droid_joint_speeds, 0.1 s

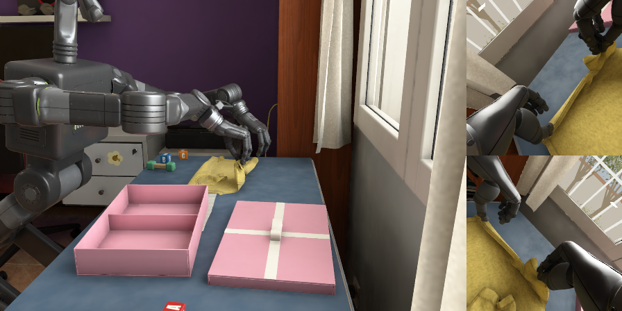R joints 97 4 -96 93 -139 72 -101, 536 129 95, 17 3 -99, 93 34 17, 0, tips 15 41 124, 21 50 126, 4 49 126, -12 47 121, -27 49 109. L joints 51 60 -37 105 63 -66 14, 545 316 69, 2 -2 -100, -95 31 -2, 26, tips 15 -27 124, 21 -67 125, 4 -69 125, -13 -69 122, -28 -71 109. Torso joints 184. Base. Camera 785 -1106 469, -21 94 -28, 98 21 -1

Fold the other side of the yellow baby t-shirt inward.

[0.00, 0.00, 0.00, 0.00, 0.00, 0.00, 0.00, 1.00, 0.000, 0.000, 0.000, 0.000, 0.000, 0.000, 0.000, 0.000, 0.000, 0.000, 0.000, 0.000, 0.000, 0.000, 0.000, -0.41, 0.22, 0.13, 0.33, -0.47, 0.43, 0.59, 0.80, -0.011, 0.178, 0.052, 0.000, -0.101, 0.020, 0.000, -0.036, 0.013, 0.000, 0.000, 0.000, 0.000, 0.000, 0.000, 0.000, 0.000, 0.000, 0.00]
